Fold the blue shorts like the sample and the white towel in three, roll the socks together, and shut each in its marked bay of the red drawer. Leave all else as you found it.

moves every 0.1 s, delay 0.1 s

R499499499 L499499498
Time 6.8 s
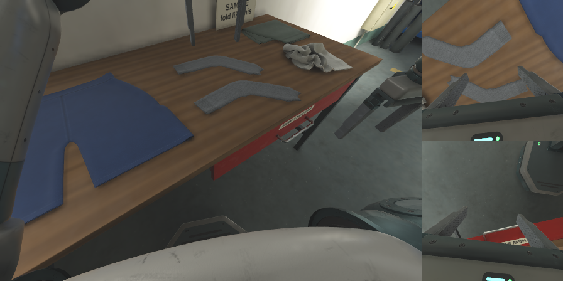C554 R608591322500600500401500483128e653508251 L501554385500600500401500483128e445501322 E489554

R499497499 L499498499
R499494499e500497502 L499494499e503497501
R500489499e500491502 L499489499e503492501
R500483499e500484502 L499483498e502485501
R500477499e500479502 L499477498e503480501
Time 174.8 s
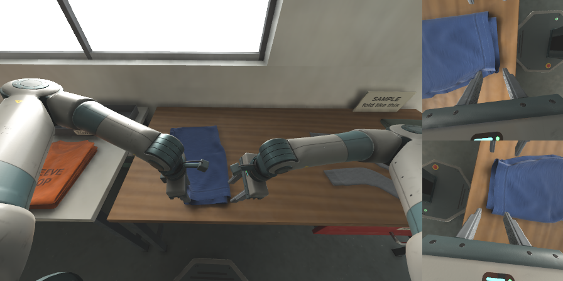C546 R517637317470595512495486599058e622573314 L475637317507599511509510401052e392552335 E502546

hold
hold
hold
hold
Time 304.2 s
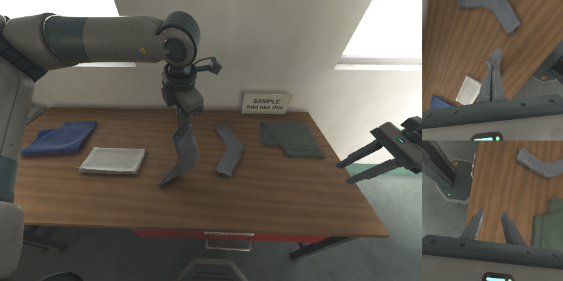C546 R603608316458591502505500600046e663551236 L472580348488597519553523419003e396518331 E502546

L486463530503507502500
L492466535504512502500
L498468538504516502500
L503473539504520502500
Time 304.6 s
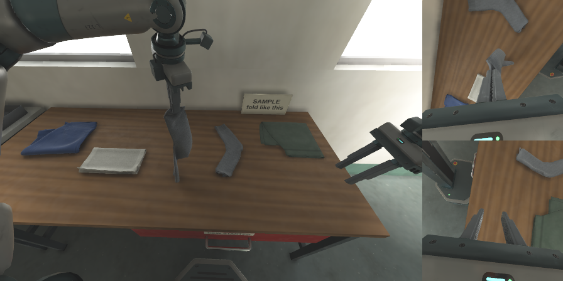C546 R603608316458591502505500600046e663551236 L469568360488596524543526414003e394514328 E502546

L506477538504521501500
L507485532503519501500
L507491524503515501500
L505496514
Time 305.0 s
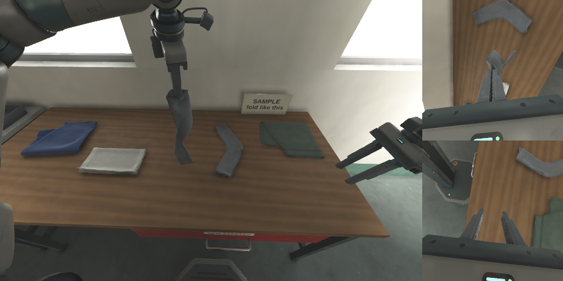C546 R603608316458591502505500600046e663551236 L471562370492596528525529408003e396514329 E502546

hold
hold
L499499498500501499500
hold
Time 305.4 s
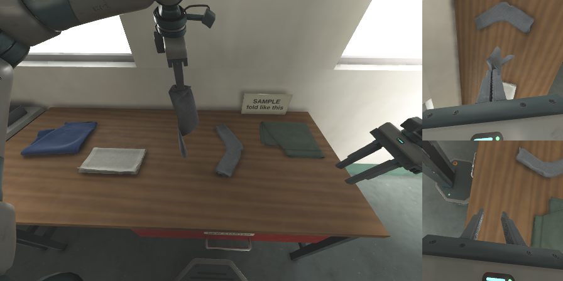C546 R603608316458591502505500600046e663551235 L473562373493595530520531407003e396514330 E502546

hold
hold
hold
L499499499
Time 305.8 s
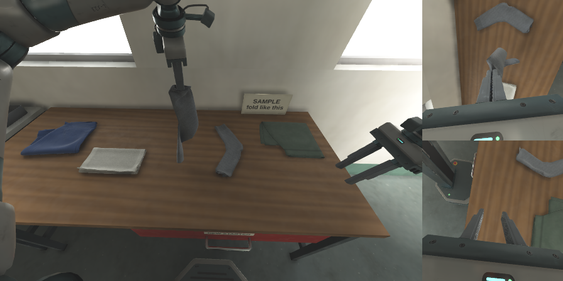C546 R603608316458591502505500600046e663551235 L473562373494595530519530407003e396514330 E502546

hold
hold
hold
hold
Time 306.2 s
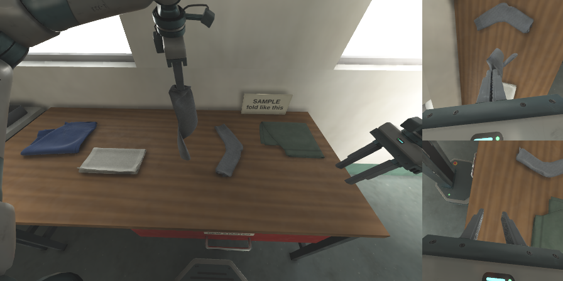C546 R603608316458591502505500600046e663551235 L473562373494595530519530407003e396514330 E502546

hold
hold
hold
hold
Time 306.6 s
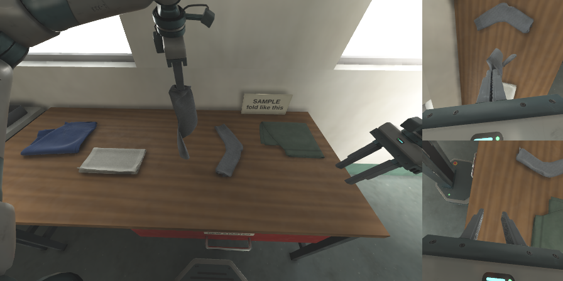C546 R603608316458591502505500600046e663551235 L473562373494595530519530407003e396514330 E502546

hold
hold
hold
hold
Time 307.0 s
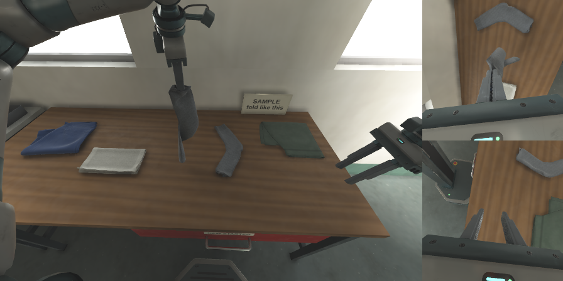C546 R603608316458591502505500600046e663551235 L473562373494595530519530407003e396514330 E502546

hold
hold
hold
hold
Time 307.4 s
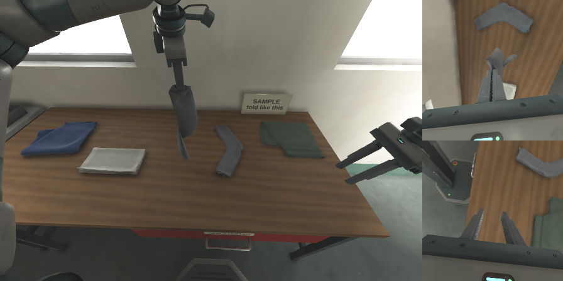C546 R603608316458591502505500600046e663551235 L473562373494595530519530407003e396514330 E502546

hold
hold
hold
hold
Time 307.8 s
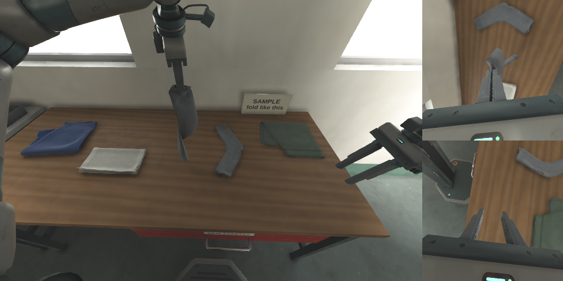C546 R603608316458591502505500600046e663551235 L473562373494595530519530407003e396514330 E502546

hold
hold
B503498500
B512492500
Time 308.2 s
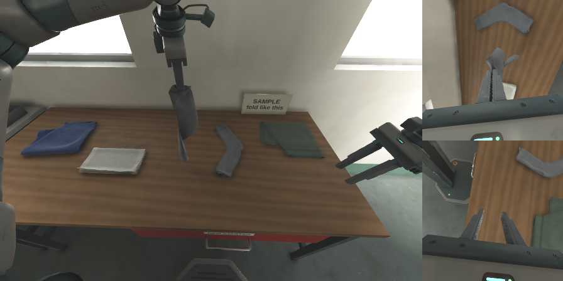C546 R603608316458591502505500600046e663551236 L473562373494595530519530407003e396514330 E502546

B525483500
B537475500
B545470500
B547469499
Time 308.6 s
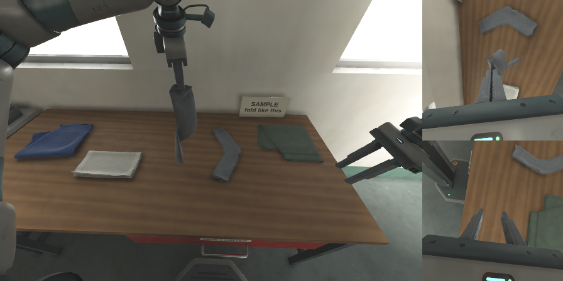C546 R603608317458591502506500600046e666551240 L473562374495595530519531407003e399515334 E502546

B543471499
B534477500
B521486500
B508495500
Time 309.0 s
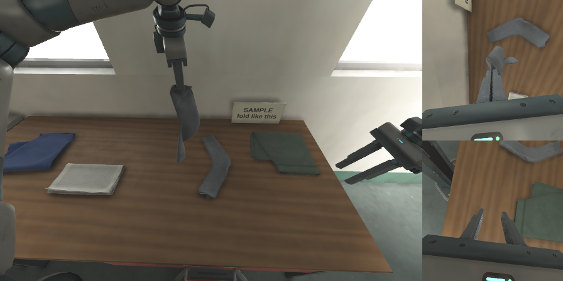C546 R602609315458591502505501600046e662550234 L472562372494595529519530407003e395514328 E502546

hold
hold
hold
hold
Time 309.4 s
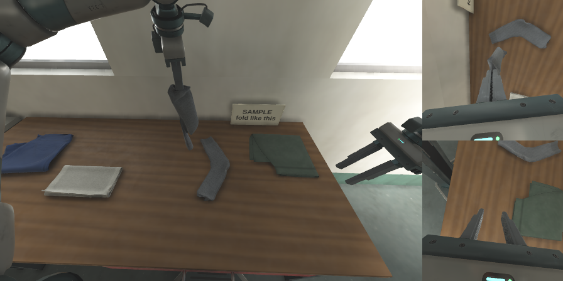C546 R603608316458591502505500600046e664551236 L473561373495595530520531407003e397514330 E502546

hold
hold
hold
hold
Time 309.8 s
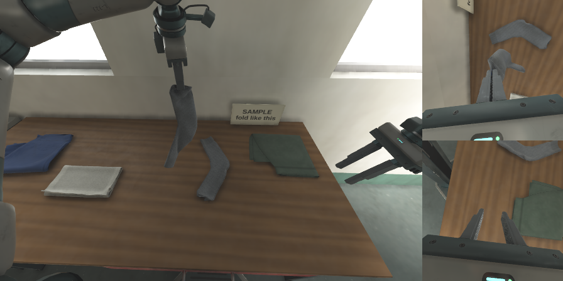C546 R603609316458591502505500600046e663551235 L473562373494595530519530407003e396514329 E502546

hold
hold
hold
hold
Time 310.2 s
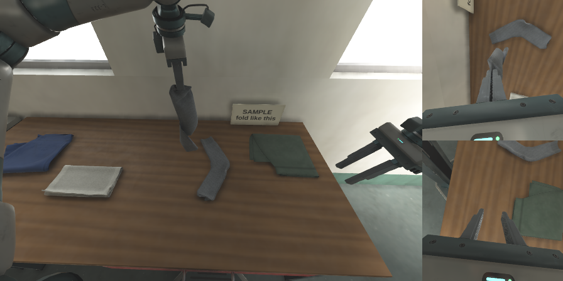C546 R603608316458591502505500600046e663551235 L473562373494595530519530407003e396514330 E502546

hold
hold
hold
hold
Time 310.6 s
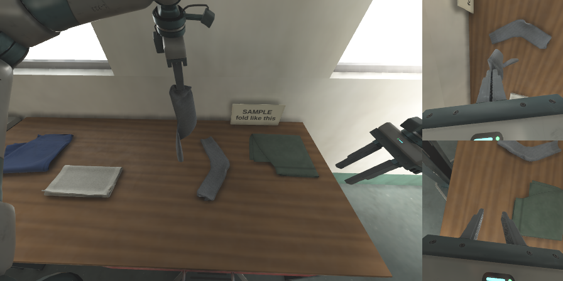C546 R603608316458591502505500600046e663551236 L473562373494595530519530407003e396514330 E502546

hold
hold
hold
hold
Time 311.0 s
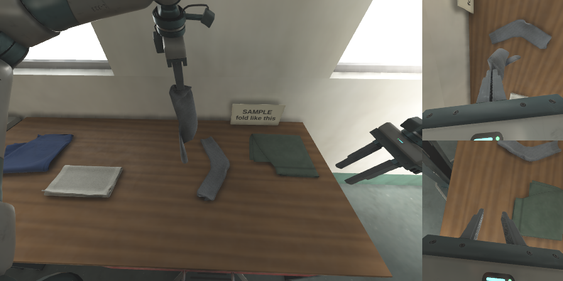C546 R603608316458591502505500600046e663551235 L473562373494595530519530407003e396514330 E502546

hold
L499499501500503500500
L500498504501507501500
L502498508501512501500
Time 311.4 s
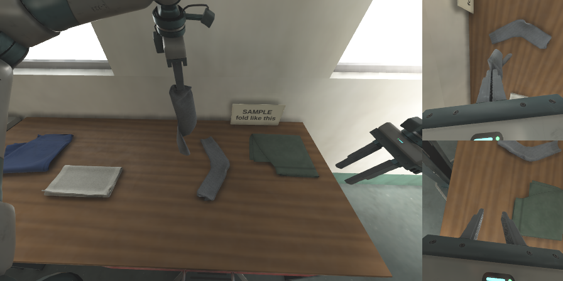C546 R603608316458591502505500600046e663551235 L473562373495595530517531406003e396515330 E502546

L503498511502516502500
L504498513502519502500
L504498513502520502500
L504498513502520502500
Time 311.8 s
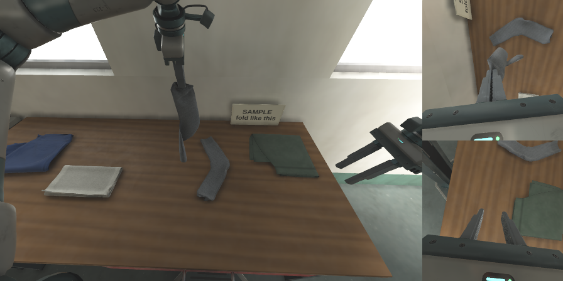C546 R603608316458591502505500600046e663551235 L474561378499595532497532405003e396516330 E502546

L504498513502520502500
L504498513503520502500
L504498513503520502500
L504498513503520502500
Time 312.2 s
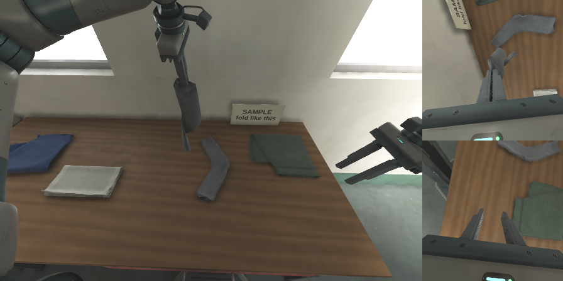C546 R603608316458591502505500600046e663551235 L476561382503594534478534409003e396518331 E502546

L505498513502519502500
L505499513502519502500
L505499512502520502500
L505499512502520502500
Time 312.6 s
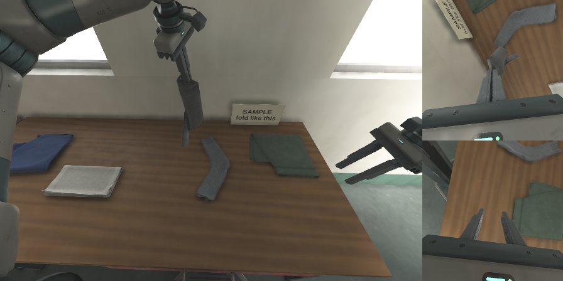C546 R603608316458591502505500600046e663551235 L478561387510593535455535418003e396520331 E502546

L504498512502520502500
L505498512502520502500
L505499513503520502500
L505500513503520502500
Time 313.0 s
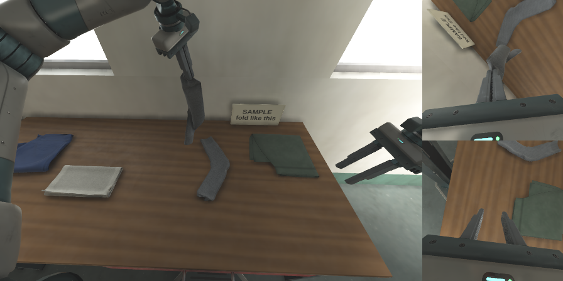C546 R603608316458591502505500600046e663551235 L480561391515593534438535430003e397522332 E502546

L505500513503519502500
L505499513503519502500
L505499513503519502500
L505499513503520502500
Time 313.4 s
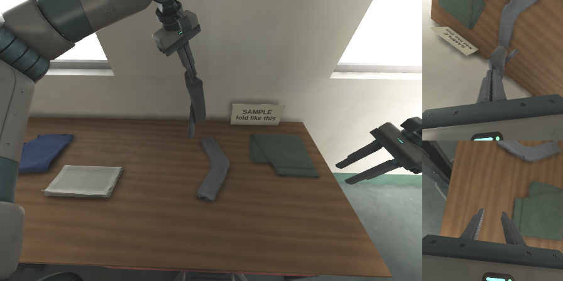C546 R603608316458591502505500600046e663551235 L482561396520592533423536447003e398524334 E502546

L506500513503520501500
L506500513503520501500
L506500513503520501500
L506500513503520502500
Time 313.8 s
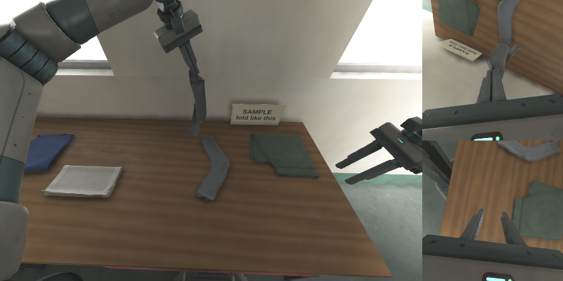C546 R603608316458591502505500600046e663551235 L485561401526592530412535469003e400527335 E502546

L506500513503520502500
L506501513503519502500
L506501513503519501500
L506501512503519501500
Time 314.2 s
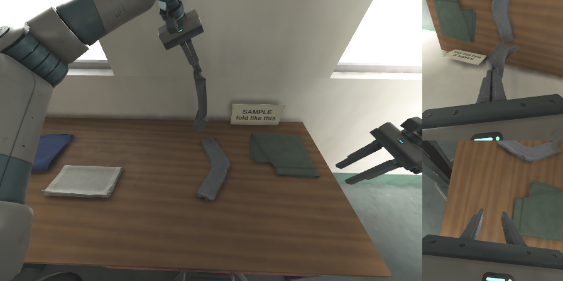C546 R603608316458591502505500600046e663551235 L487562405530592526407534488003e404528337 E502546

L505501512503520501500
L506501512503520502500
L506501512503519502500
L505501510503516501500
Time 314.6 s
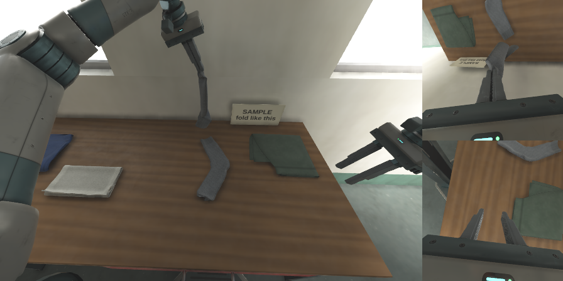C546 R603608316458591502505500600046e663551235 L490562410535591521406532514003e410530339 E502546

L503501508503513501500
hold
L500499501501504500500
hold
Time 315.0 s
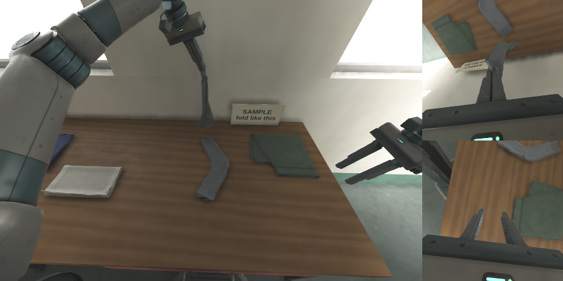C546 R603608316458591502505500600046e663551235 L491563412536591519408531525003e413530339 E502546

hold
L499499499
hold
hold
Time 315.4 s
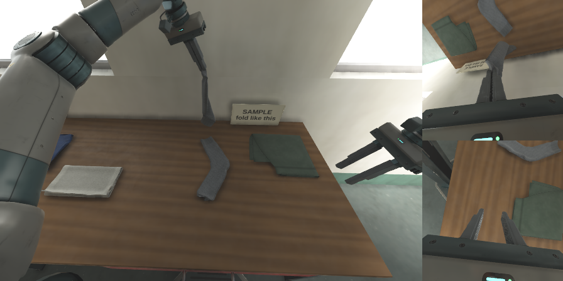C546 R603608316458591502505500600046e663551235 L491563412536591519408531525003e413530339 E502546

hold
hold
hold
hold
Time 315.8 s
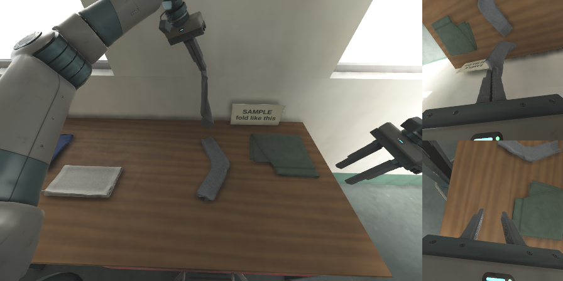C546 R603608316458591502505500600046e663551235 L491563412536591519408531525003e413530339 E502546

hold
hold
hold
hold
